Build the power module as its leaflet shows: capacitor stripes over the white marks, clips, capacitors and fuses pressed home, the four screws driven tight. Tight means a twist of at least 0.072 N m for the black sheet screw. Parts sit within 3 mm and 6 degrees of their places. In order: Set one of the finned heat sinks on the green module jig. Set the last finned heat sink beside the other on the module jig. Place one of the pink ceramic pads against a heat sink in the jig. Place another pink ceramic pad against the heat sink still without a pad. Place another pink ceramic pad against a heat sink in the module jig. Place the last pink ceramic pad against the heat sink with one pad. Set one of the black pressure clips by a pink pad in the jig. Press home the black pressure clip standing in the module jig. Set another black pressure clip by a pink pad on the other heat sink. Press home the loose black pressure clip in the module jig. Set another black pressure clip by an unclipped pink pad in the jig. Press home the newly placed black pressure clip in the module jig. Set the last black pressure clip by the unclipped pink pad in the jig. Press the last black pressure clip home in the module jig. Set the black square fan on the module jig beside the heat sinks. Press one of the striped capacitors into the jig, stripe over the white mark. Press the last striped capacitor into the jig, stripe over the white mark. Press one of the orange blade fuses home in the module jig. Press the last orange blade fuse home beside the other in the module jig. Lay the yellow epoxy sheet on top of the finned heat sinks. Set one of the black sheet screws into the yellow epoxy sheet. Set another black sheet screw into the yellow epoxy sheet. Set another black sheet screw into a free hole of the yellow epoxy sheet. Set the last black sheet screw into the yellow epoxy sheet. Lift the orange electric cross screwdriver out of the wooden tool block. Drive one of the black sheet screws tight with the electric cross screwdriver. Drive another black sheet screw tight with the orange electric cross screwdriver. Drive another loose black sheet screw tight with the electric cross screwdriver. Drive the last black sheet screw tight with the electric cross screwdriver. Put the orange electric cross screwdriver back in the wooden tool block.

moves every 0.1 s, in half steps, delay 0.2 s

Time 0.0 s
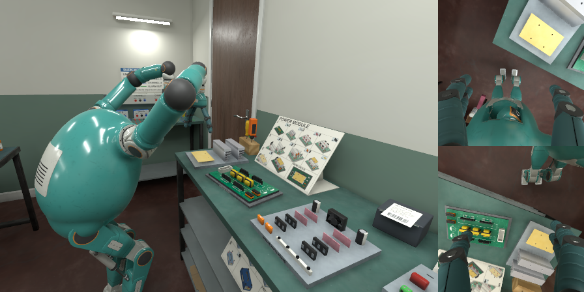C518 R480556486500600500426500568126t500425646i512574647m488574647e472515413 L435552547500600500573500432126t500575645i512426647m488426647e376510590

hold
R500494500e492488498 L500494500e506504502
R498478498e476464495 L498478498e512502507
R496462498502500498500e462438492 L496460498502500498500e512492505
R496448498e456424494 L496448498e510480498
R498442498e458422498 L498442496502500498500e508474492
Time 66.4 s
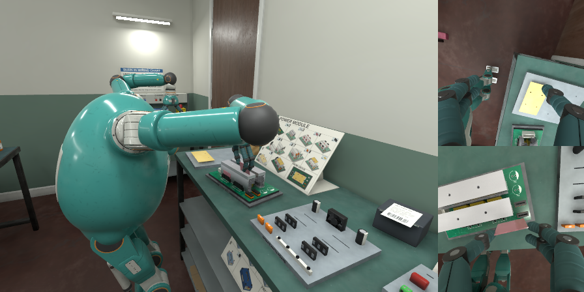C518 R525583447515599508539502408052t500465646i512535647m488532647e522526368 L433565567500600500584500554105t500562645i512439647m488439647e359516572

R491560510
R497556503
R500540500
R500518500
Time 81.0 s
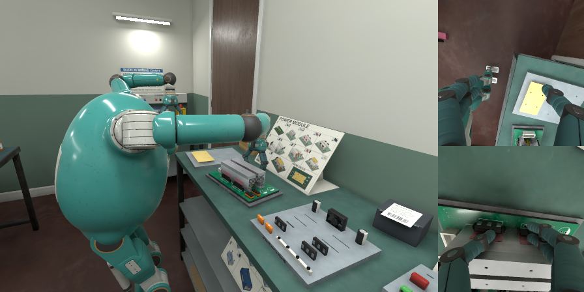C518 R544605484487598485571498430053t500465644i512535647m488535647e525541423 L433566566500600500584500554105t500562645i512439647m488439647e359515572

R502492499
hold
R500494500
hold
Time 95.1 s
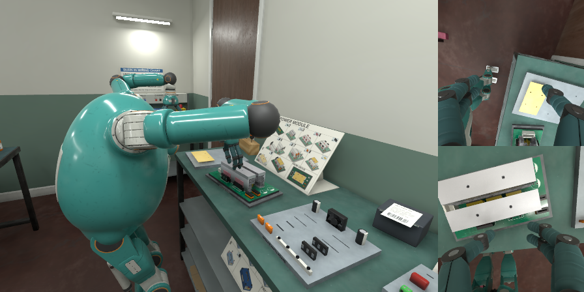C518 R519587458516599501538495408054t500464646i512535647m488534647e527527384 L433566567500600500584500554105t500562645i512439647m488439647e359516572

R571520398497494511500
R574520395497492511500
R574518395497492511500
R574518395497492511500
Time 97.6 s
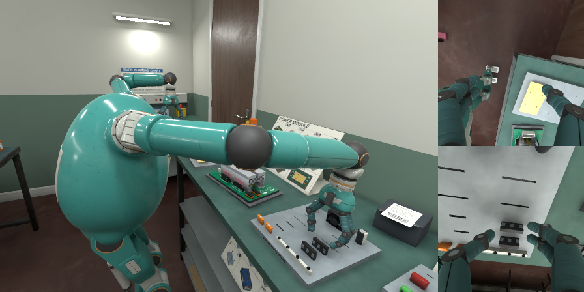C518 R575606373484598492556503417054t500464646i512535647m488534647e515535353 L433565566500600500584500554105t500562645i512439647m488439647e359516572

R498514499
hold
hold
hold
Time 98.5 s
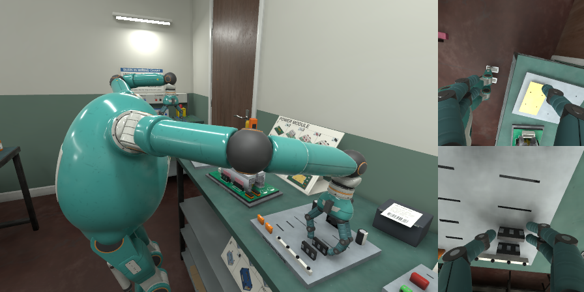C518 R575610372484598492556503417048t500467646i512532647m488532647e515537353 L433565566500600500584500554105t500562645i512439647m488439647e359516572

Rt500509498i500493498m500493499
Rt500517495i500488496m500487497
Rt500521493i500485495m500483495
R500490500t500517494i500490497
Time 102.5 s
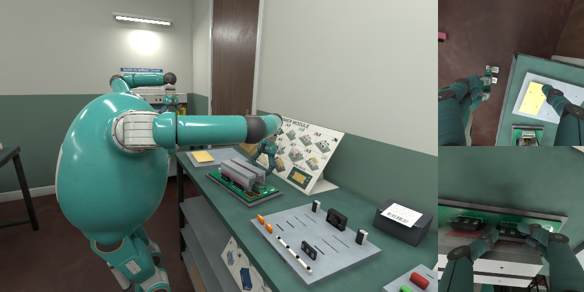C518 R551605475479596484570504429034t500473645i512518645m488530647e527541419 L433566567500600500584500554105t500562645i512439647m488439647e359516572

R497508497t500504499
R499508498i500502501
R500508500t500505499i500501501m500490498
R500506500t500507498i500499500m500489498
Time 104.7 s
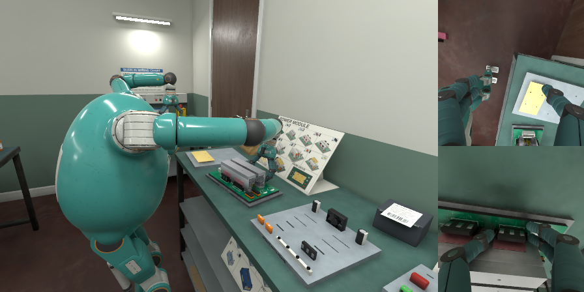C518 R550609474478596484570504429055t500463645i512534646m488536647e527544419 L433565566500600500584500554105t500562645i512439647m488439647e359516572

R504474493498500499500
R510482486496500499500
R515492477494500498500
R519500472495500496500
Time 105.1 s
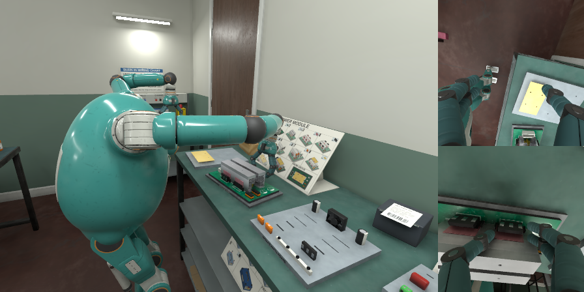C518 R551604473479596483570503429055t500464646i512535646m488535647e527541418 L433565566500600500584500554105t500562645i512439647m488439647e359516572

R521502471495500496500
R518504474495498496500
R512510481
R508516488498500499500
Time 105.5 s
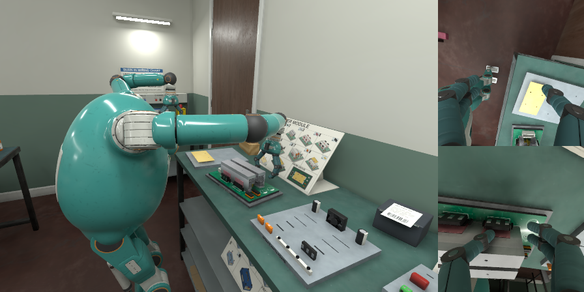C518 R555603468481596479570499429055t500464646i512535646m488535647e527540416 L433565566500600500584500554105t500562645i512439647m488439647e359516572

R504516495
R502520499
R502526501
R502528499
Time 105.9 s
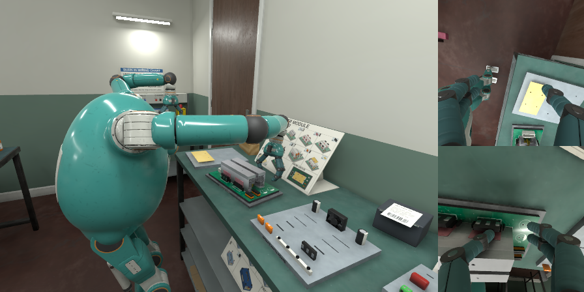C518 R557604465482596478571497429055t500463645i512535646m488535647e528540415 L433565566500600500584500554105t500562645i512439647m488439647e359515572

R502526499
hold
Rt500499502
R503514497t500499502
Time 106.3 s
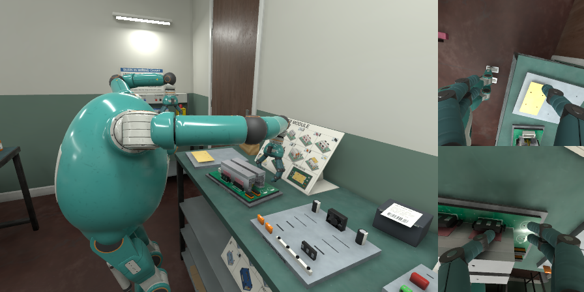C518 R556605465480596480571500429054t500464644i512535646m488535647e527541415 L433566566500600500584500554105t500562645i512439647m488439647e359515572

R503500497
R502494499t500500502
hold
R500496500
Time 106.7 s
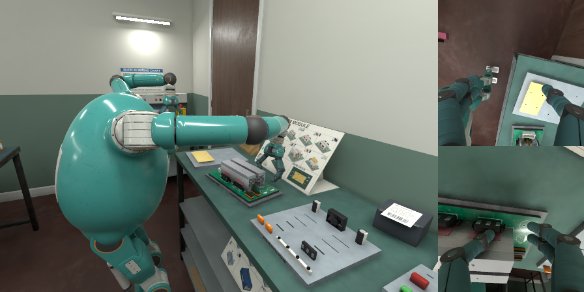C518 R557605465480596479571499429055t500463645i512535646m488535647e528541415 L433566566499600500584500554105t500562645i512439647m488439647e359516572

hold
Rt500500499
R500506500t500500499
R500514500
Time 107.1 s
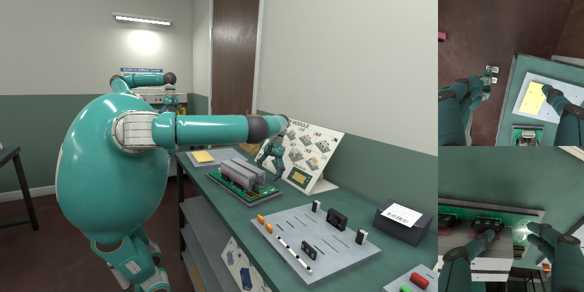C518 R557604465482596478570497429055t500464647i512535646m488535647e528540415 L433565566500600500584500554105t500562645i512439647m488439647e359516572

R500520500
R500528500
R502532501
R502532499
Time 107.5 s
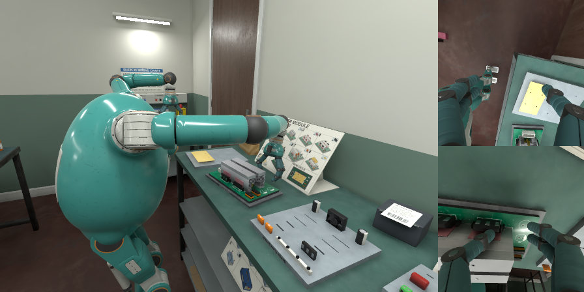C518 R557604465482596478571497429054t500465645i512535646m488535647e528541415 L433565566500600500584500554105t500562645i512439647m488439647e359515572

hold
R503528497t500497502
R503518497t500496502
R503502497
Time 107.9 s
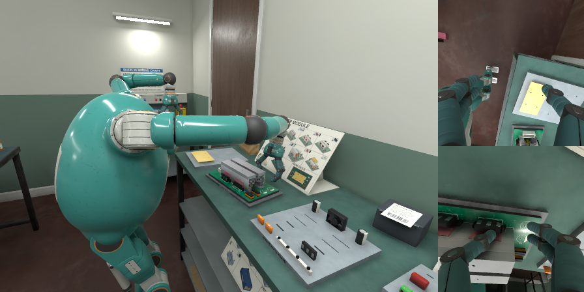C518 R556605465480596480571500430052t500466644i512535646m488535647e527541415 L433566566500600500584500554105t500562645i512439647m488439647e359515572

R502494499t500496502
R500494500t500497502
hold
R500498500t500501500
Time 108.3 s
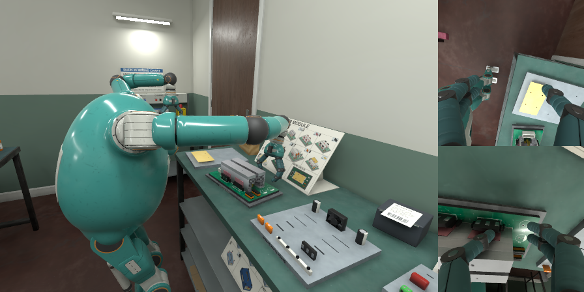C518 R557605465480596479571499429054t500464645i512535646m488535647e528541415 L433566566499600500584500554105t500562645i512439647m488439647e359516572

Rt500502499
R502500501
R502494501
R502482501
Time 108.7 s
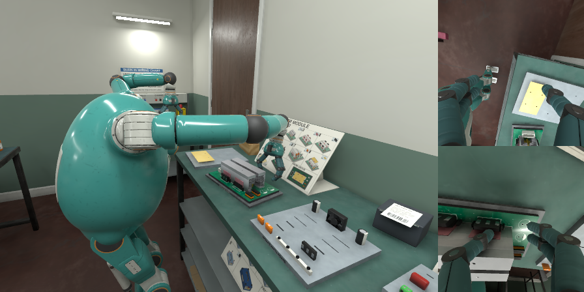C518 R557604465482596478570497429056t500463646i512535646m488535647e528540415 L433565566500600500584500554105t500562645i512439647m488439647e359516572

R500466500
R501450498
R501434498
R500434485500502500500
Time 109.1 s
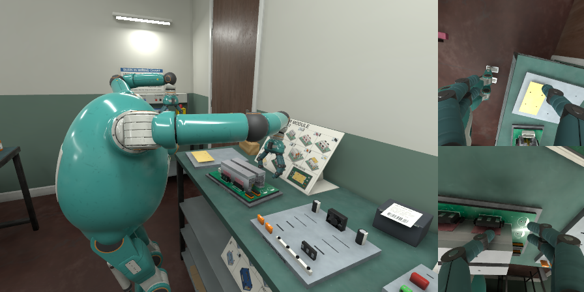C518 R557599465482596478570497429055t500463646i512535646m488535647e528538415 L433565567500600500584500554105t500562645i512439647m488439647e359516572

R499448468501504498500
R502472444504506495500e506474431
R504496424506510494500
R504514403507516490500
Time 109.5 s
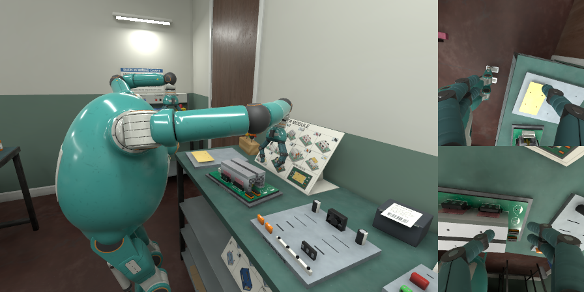C518 R557586461483596478569496428055t500463646i512535646m488535647e528531410 L433565567500600500584500554105t500562645i512439647m488439647e359515572

R505522389508520488500
R507522381510520488500
R506524378510520488500
R506524378510520488500
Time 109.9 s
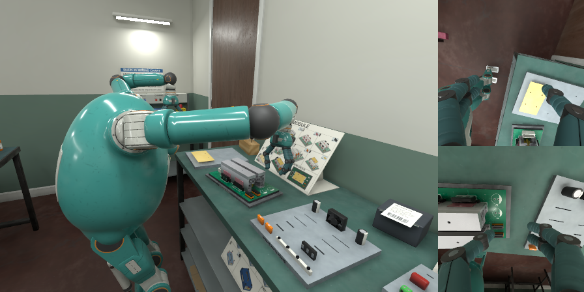C518 R558587441489598485561495421055t500463646i512535646m488535647e527529385 L433565567500600500584500554105t500562645i512439647m488439647e359515572

R506524378510520486500
R505524380508520486500
R505524380508520488500
R506524378510520488500
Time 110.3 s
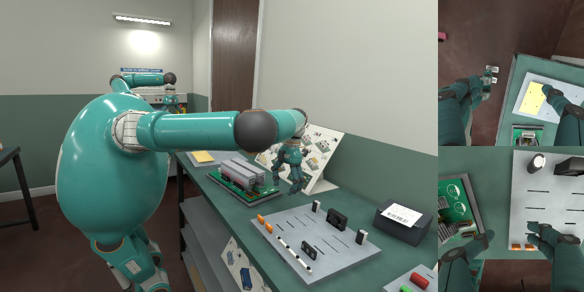C518 R560592414497600494547496412055t500463646i512535646m488535647e517528357 L433565566500600500584500554105t500562645i512439647m488439647e359515572

R506524378510520486500
R505522389510520486500
R505520401507518490500
R506516418505514491500
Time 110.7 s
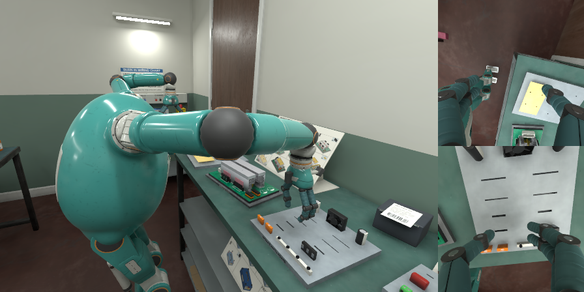C518 R561598387507600501533499406055t500463646i512535646m488535647e501524339 L433565566500600500584500554105t500562645i512439647m488439647e359515572

R504512439504510493500
R501508461504506495500
R501504484
hold
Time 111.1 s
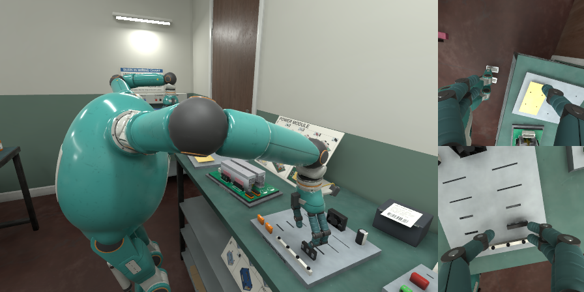C518 R562601369514599505522502403055t500463646i512535646m488535647e491520332 L433565566500600500584500554105t500562645i512439647m488439647e359515572

R500500500
hold
R500508500
R499524502
R499532502
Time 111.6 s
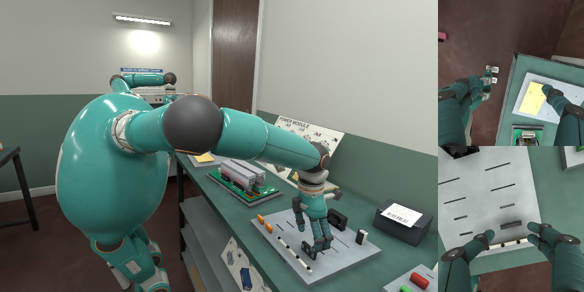C518 R562602367516599506522502402055t500463646i512535646m488535647e490519332 L433565567500600500584500554105t500562645i512439647m488439647e359515572

R500532500
R502526501
R500520500
R500514500
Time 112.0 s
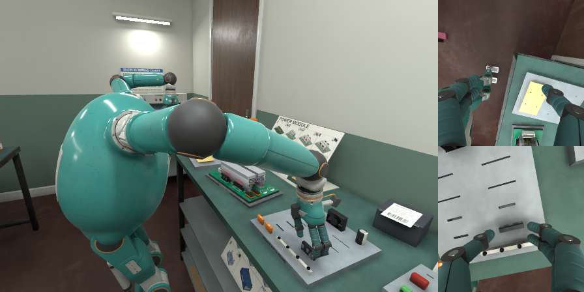C518 R562607367515599506522502402055t500463646i512535646m488535647e491521332 L433565566500600500584500554105t500562645i512439647m488439647e359515572

hold
hold
hold
Rt500505500i500495501m500495500
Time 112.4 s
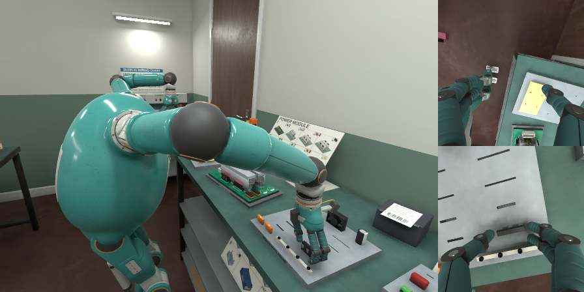C518 R562611367515599506522502402055t500463646i512535646m488535647e492522333 L433565566500600500584500554105t500562645i512439647m488439647e359515572

hold
Rt500505500m500495500
Rt500506500i500494500m500494500
Rt500506500i500495500m500494500
Rt500506499i500494499m500495499
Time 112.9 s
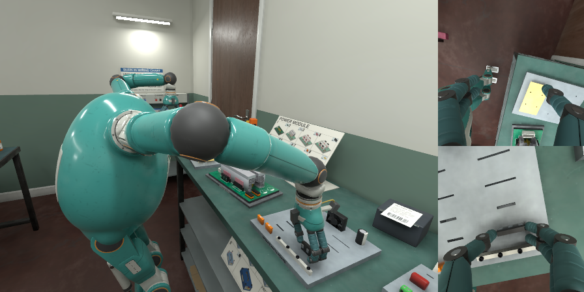C518 R562611367515599506522502402047t500468646i512531647m488531647e492522333 L433565566500600500584500554105t500562645i512439647m488439647e359515572

Rt500513496i500488497m500491497
Rt500518494i500484495m500488496
R500488500t500515495i500485496m500492497
R499468502t500513496i500484496m500495499
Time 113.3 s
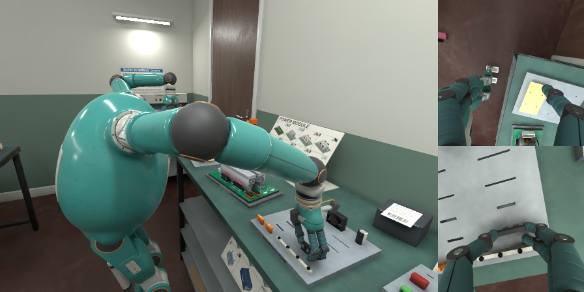C518 R562611367516599506522502402039t500472646i512529647m488525646e492522333 L433565567500600500584500554105t500562645i512439647m488439647e359515572

R495458511t500510498i500485497m500500501
R486460525t500508498i500486497m500502501
R476470545500498500500t500507499i500487497
R467480567500496500500t500505499i500489498m500503501
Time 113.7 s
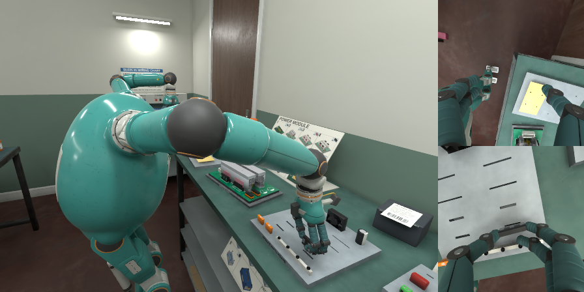C518 R562605368516599506522502402033t500474645i512531647m488517644e491520332 L433565566500600500584500554105t500562645i512439647m488439647e359515572

R459486588499494502500t500504499m500503501
R450486602499494502500t500504499i500490498m500503501
R445486611499494502500t500504499i500491498m500503501e532506520
R443486612499492502500i500490498
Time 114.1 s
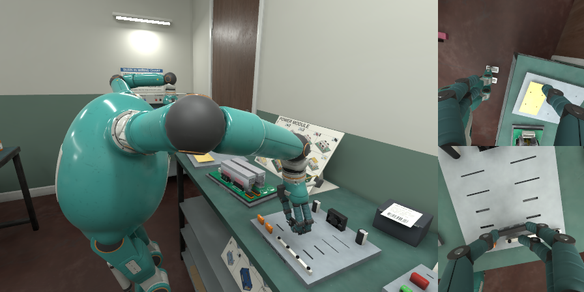C518 R555600382515599506524502403035t500473645i512531647m488519645e491520333 L433565566500600500584500554105t500562645i512439647m488439647e359515572

R445484613500492500500t500506499i500489498m500501500
R445486613499494502500m500499500
R445484613501494502500
R445484613501492502500t500507498e566514572
